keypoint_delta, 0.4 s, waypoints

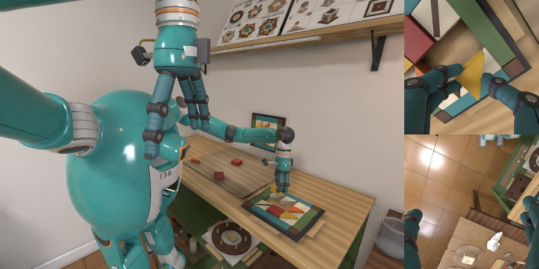R -33 83 292, 0 100 0, 39 0 92, 126, tips 0 -75 146, 12 74 147, -12 74 147. L 336 457 732, 1 100 -3, 9 2 100, 22, tips 0 20 145, 12 -19 147, -12 -20 147. Base. Camera 534, 0 28 96, 100 0 0

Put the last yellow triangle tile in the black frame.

R500500500 L502517502494500485496501514t500490496i500507497m500509497 B500500500
